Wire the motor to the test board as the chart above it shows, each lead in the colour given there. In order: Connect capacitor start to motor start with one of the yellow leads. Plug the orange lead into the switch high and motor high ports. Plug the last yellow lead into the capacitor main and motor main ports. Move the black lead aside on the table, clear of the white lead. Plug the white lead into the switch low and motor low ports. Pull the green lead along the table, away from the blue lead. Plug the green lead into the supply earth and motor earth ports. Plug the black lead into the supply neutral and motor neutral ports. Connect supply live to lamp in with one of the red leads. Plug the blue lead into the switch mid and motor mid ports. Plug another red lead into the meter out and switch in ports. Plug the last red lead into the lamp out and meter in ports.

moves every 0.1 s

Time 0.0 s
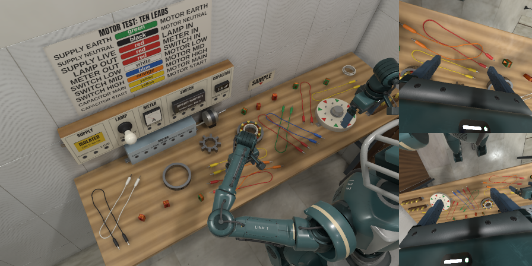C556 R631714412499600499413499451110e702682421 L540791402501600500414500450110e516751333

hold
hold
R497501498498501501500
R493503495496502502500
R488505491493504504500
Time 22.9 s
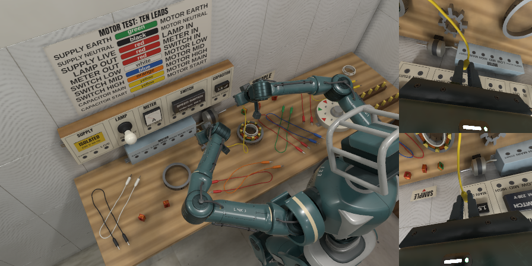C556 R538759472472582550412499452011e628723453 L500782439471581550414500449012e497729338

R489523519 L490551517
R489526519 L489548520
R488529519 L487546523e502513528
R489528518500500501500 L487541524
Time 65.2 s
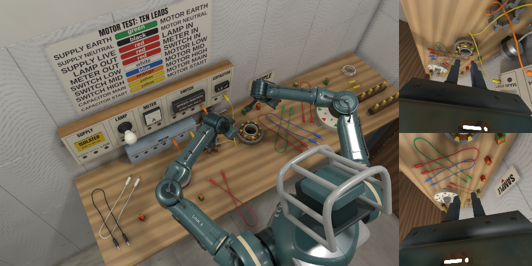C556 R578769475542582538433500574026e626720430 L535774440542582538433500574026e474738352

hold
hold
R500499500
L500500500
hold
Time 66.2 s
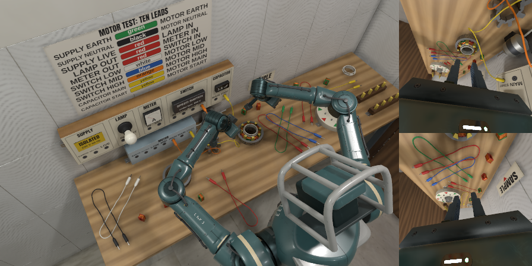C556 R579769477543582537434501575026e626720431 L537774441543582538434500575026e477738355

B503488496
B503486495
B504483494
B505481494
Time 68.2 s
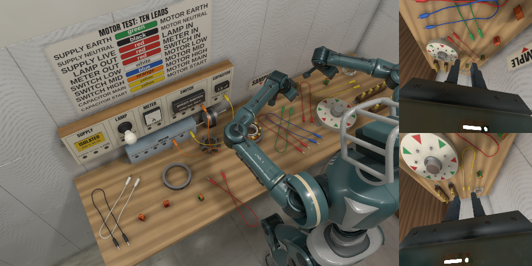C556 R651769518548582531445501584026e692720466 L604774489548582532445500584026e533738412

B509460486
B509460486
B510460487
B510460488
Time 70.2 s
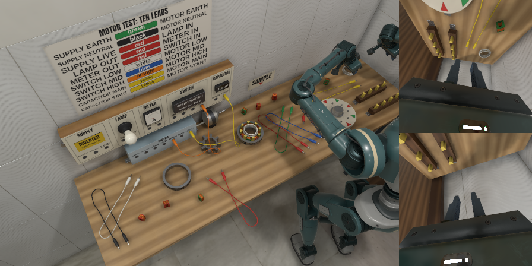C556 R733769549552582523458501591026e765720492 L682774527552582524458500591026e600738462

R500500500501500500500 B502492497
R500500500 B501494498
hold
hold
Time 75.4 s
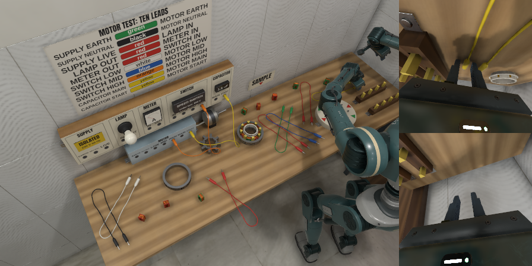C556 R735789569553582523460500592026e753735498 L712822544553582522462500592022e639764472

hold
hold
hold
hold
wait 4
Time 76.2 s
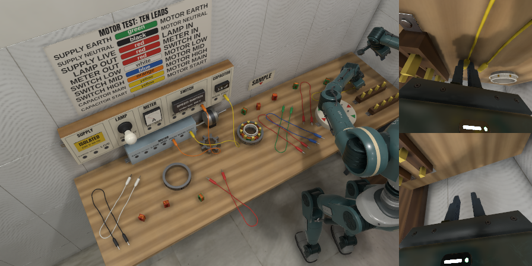C556 R735789569553582523460500592026e753735498 L712822544553582522462499592011e638764472

L500494500
L500484500
L495473497
L488464493
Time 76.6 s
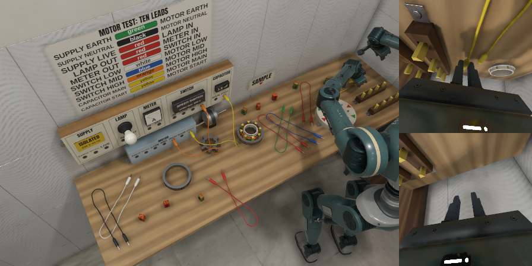C556 R735789569553582523460500592026e753735498 L710813543553582523462499592011e636761473

R495501497 L478464488
R487502493 L468471482e454482494
R476504488 L461479478499499499500e450485490
R465506483 L459483476
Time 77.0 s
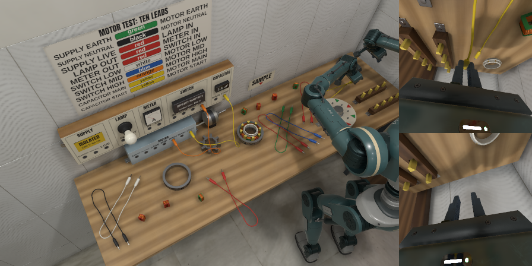C556 R728790565553582523460500592026e751735498 L696802536553582523460499592011e617754470

R459508479 L458485475
R458508478 L457487475
R458509479 L456487476
R458510479e471504496 L457488476e460492475
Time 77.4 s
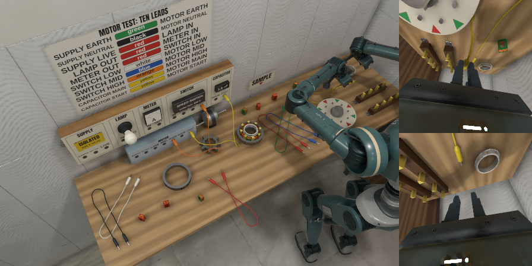C556 R710794556553582523460500592026e741737497 L678795525553581523460500592011e597752461

R460514480500499500500 L457488476
R464520481 L457488476
R479529488 L457488476500500500500
R500536499 L456489476
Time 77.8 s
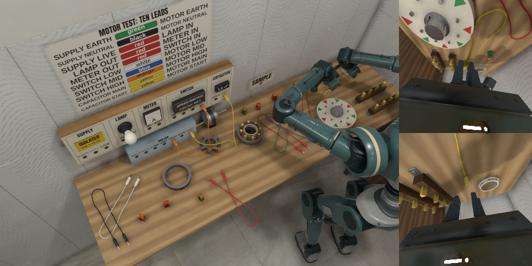C556 R698804549553582523460500591026e730742495 L660790515553581524460499592011e582749447

R514536506 L462490478
R516528507 L471493483499500500500e482494475
R511517504e507505502 L482495490e491495484
R505507502 L492498496
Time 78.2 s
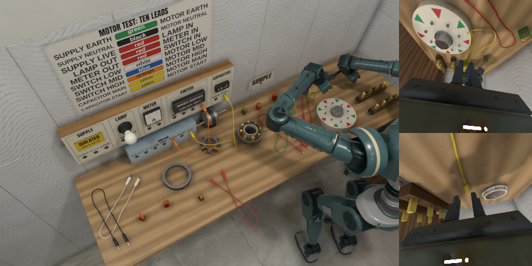C556 R704814551553582523459500591026e733748496 L649787508553581524460500592011e574748436

L498500499
hold
hold
R500501500 L500500500
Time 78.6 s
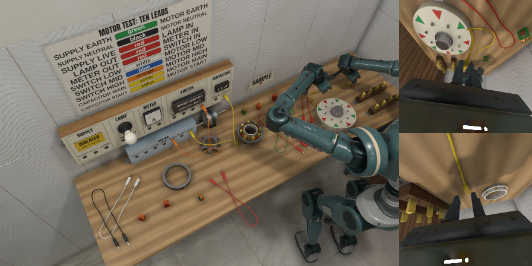C556 R704814552553582523460500591026e733748496 L649787508553581523460500592011e574748436

R499503500
R499505501
R498506501500499501500
R498506501
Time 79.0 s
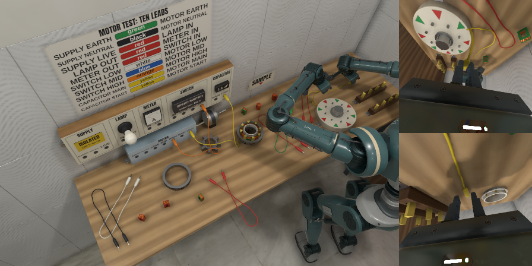C556 R703816552552582524459500591026e732749496 L649787508553581523460500592011e574748436

R499505501
R500505501
R501505501
R502505501500499500500
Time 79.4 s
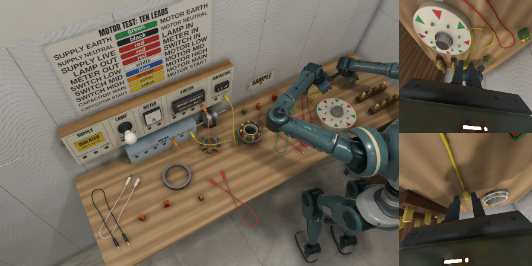C556 R703819552552582524459500591026e732751496 L649787508553581523460500592011e574748436

R502505501
R503504502
R504504502
R504504502
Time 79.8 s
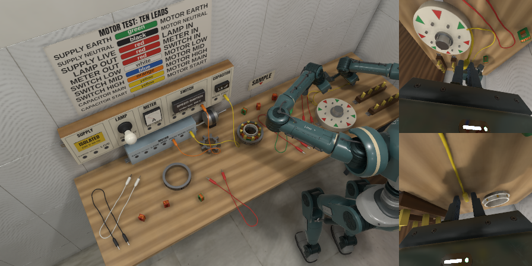C556 R705821553552582524458500591026e733752496 L649787508553581523460500592011e574748436

R504504502
R504503502
R504503502
R504504502
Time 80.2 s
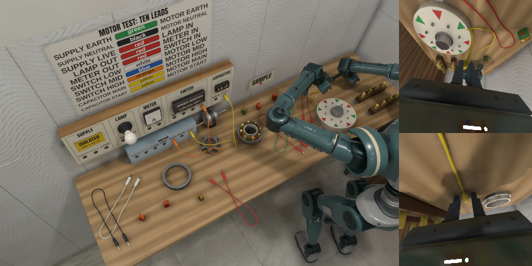C556 R706821554551582524458500591026e733752496 L649787508553581524460500592011e574748436

R500500500
hold
hold
hold
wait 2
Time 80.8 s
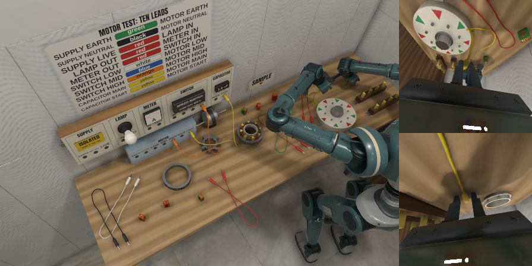C556 R706821554552582524458500591026e733752496 L649787508553581523460500592011e574748436

R500500500500500500474
hold
hold
hold
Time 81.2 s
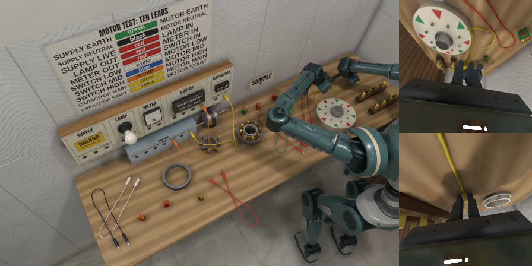C556 R706821554552582524458500591012e733752496 L649787508553581523460500592011e574748436

hold
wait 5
R500498500 L500499500
R500488500 L500496500
R500475500 L500491500
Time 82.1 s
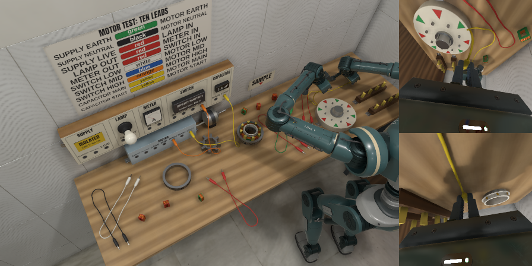C556 R706818554552582524458500591011e734751496 L649786508553581523460500592011e574747436

R500460500 L500484500
R500451500 L500480500
R500446500e505470500 L500477500
R500447500e502469498 L500475500
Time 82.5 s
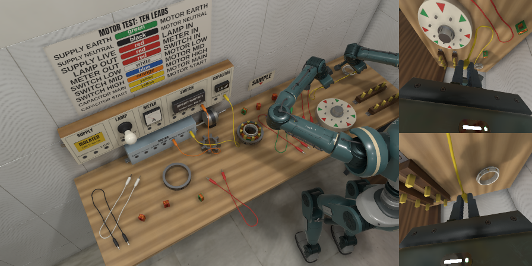C556 R705797554551582524458499591011e737740497 L649777508553582523460500592011e574745436

R500447500 L500473500
R500447500 L500473500
R500446499500499499500 L501472501500498500500
R498447498500495499500 L500472503500495500500
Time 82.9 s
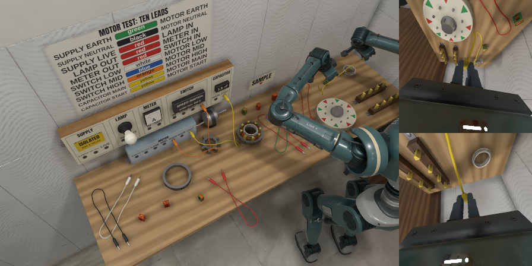C556 R705774553551582525456500590011e738729495 L649765509552582525458500591011e575740437

R496451496500488500500e507471493 L497474506500488500500
R494457494500482500500e513471493 L496476509500482500500e501483498
R492468492500479500500e518477494 L496481511500478500500e502482498
R491479491499477500500e520483496 L495486513500476500500
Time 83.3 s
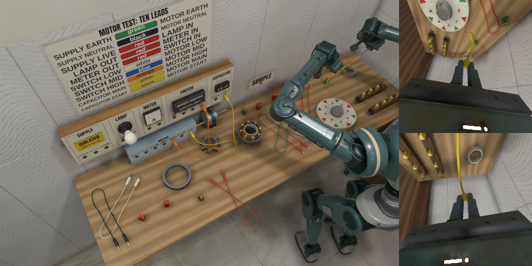C556 R702757550542582538434500575011e743717492 L647756513544582538435500576011e576734437

R491487492499476500500 L494491513500476500500
R491491492500476500500 L494493512500476500500
R491494491500477500500 L494495512500475500500
R490496491500477500500 L493496512500475500500
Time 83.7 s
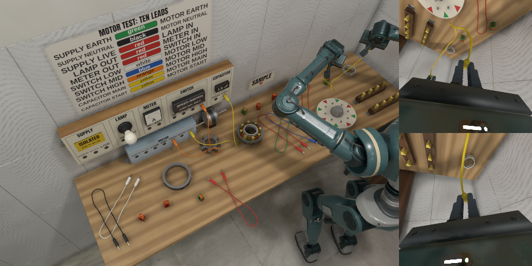C556 R698753547527582551412500547011e752714491 L644753518527582551412500548011e578729438

R490496490499476500500 L493496511500476500500
R490497490499476500500e520497497 L493496511500476500500
R490497490500476500500 L494496511501475500500
R490497489500476500500 L493496510500475500500e513485509
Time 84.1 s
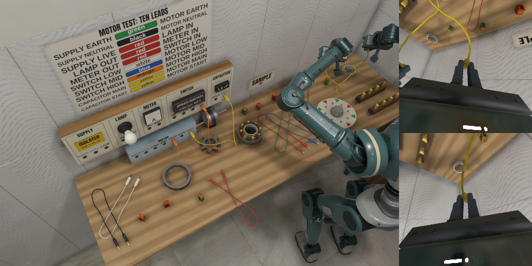C556 R694752542507582557401500512011e761713490 L641752523507582557401500513011e582724442

R489496489499477500500 L493496510500476500500
R490496489499478500500 L493496509500477500500
R492498491499482500500 L495497507500481500500
R494499494500487500500 L497497505500487500500
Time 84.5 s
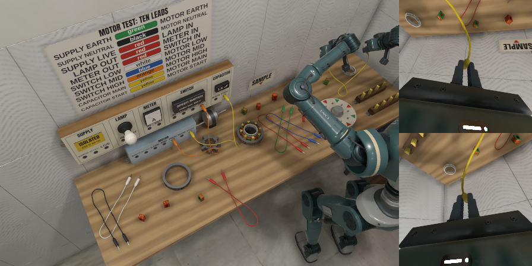C556 R690750538490582556401500483011e768714490 L639750526490582556402500482011e588719446

R496500497500493500500 L498499502500493500500
R499500499
hold
hold
